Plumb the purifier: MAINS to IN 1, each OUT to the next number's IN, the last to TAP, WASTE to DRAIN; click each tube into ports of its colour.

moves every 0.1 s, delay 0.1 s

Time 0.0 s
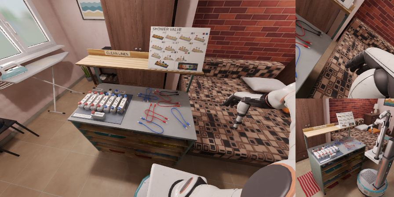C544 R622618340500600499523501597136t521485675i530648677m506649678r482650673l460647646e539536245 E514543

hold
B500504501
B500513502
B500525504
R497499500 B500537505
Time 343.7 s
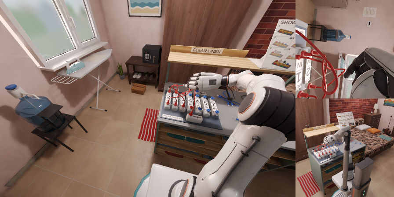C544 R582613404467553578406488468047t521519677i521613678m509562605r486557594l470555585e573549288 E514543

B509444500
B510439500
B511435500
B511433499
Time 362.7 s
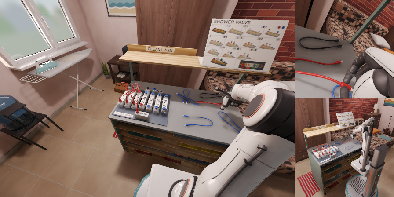C544 R650652382501600502574498567000t524552653i526580655m509564590r486560580l469559572e572545281 E514543

R475495497499517500500
R475495498499518500500
R475497498499518500500
R475498499499518500500
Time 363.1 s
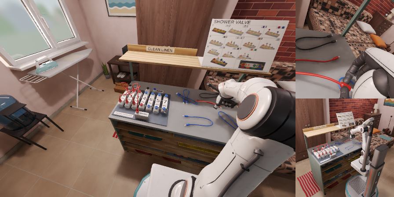C544 R640650382501600502589498546000t524552653i526580655m509564590r486560580l469559572e565542280 E514543

R474500500499518500500
R474502502498518500500
R474505504498518500500
R473507505499518500500
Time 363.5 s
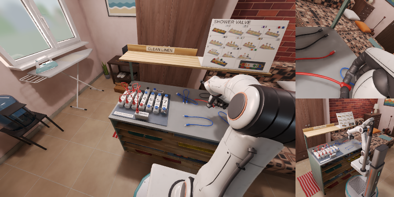C544 R628651382502600501599498517000t524552653i526580655m509564590r486560580l469559572e560543284 E514543

R473509506499518501500
R473510506499518501500
R473510506499517501500
R473510506499517501500
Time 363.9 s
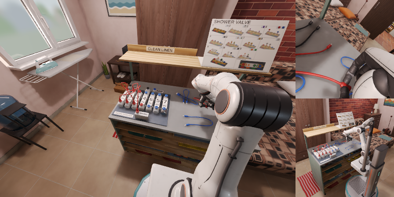C544 R618654384502600500600498493000t524552653i526580655m509564590r486560580l469559572e558545290 E514543

R475510506499518501500
R474511507499518501500
R470514509499516501500
R467517511500514501500
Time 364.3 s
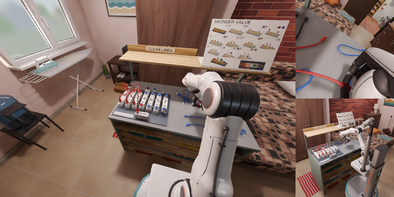C544 R605660388502600499594498465000t524552653i526580655m509564590r486560580l469559572e555552302 E514543

R465520513500513501500
R467520512499512501500
R471518510499511501500
R477515508500509501500
